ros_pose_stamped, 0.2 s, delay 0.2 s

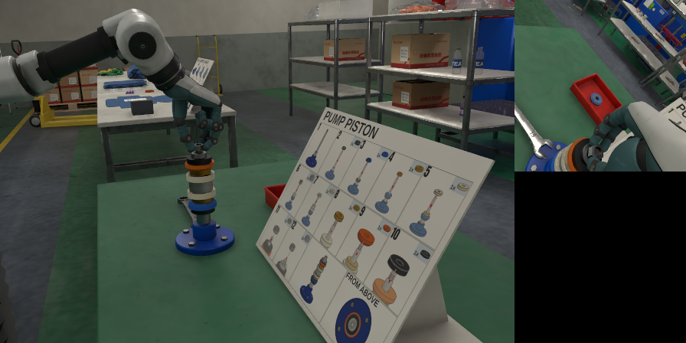R 578 -464 1006, -1 0 -100, 96 26 -1, 12, tips 15 33 123, 24 60 124, 6 61 124, -9 40 61, -21 39 55. Base. Camera 333 -1316 1209, 38 88 -29, 91 -40 -4
pose: {position: {x: 0.5776, y: -0.4642, z: 1.0057}, orientation: {x: -0.607, y: -0.794, z: 0.003, w: 0.003}}
gripper: {position: 0.0122}
thumb: {thumb_x: 0.0152, thumb_y: 0.0334, thumb_z: 0.1234}
index: {index_x: 0.0240, index_y: 0.0601, index_z: 0.1244}
middle: {middle_x: 0.0063, middle_y: 0.0611, middle_z: 0.1240}
ring: {ring_x: -0.0093, ring_y: 0.0399, ring_z: 0.0609}
little: {little_x: -0.0208, little_y: 0.0388, little_z: 0.0551}
base: {forward: 0.0000, left: 0.0000, turn_left: 0.000}

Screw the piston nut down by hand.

pose: {position: {x: 0.5788, y: -0.4633, z: 1.0067}, orientation: {x: -0.881, y: -0.473, z: 0.002, w: 0.002}}
gripper: {position: 0.0000}
thumb: {thumb_x: 0.0170, thumb_y: 0.0519, thumb_z: 0.1175}
index: {index_x: 0.0222, index_y: 0.0520, index_z: 0.1215}
middle: {middle_x: 0.0060, middle_y: 0.0529, middle_z: 0.1203}
ring: {ring_x: -0.0098, ring_y: 0.0408, ring_z: 0.0568}
little: {little_x: -0.0210, little_y: 0.0402, little_z: 0.0520}
base: {forward: 0.0002, left: 0.0000, turn_left: 0.000}
